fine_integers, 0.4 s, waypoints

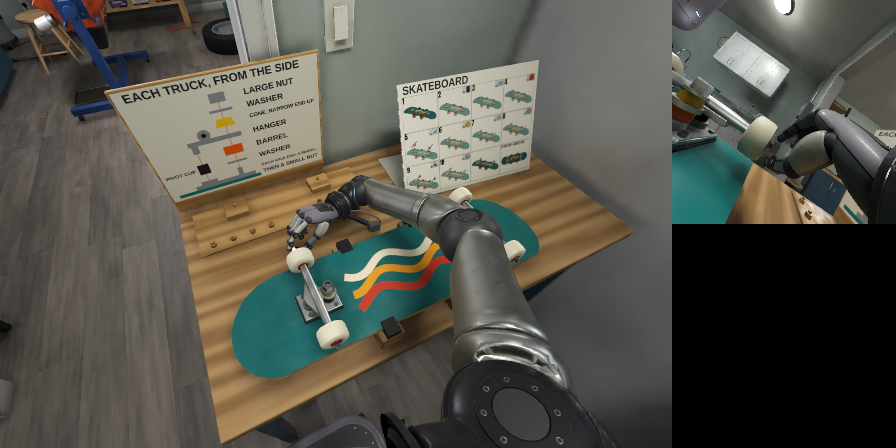R 472 -107 107, -33 74 -59, 1 63 78, 14, tips 13 21 104, 12 58 106, 6 36 62, -8 34 55. Base. Head -25 52. Camera 119 -34 637, 56 -26 -79, -42 -91 0
47249,-10746,10736,1869,-25511,-12224,1392,1258,2052,10440,1241,5787,10560,556,3620,6192,-830,3382,5521,0,0,0,-4350,9058

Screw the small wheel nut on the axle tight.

47317,-10652,10760,1868,-25557,-12149,802,1258,2502,10440,1241,5238,10560,552,3630,6212,-831,3383,5516,1,5,1,-4348,9056
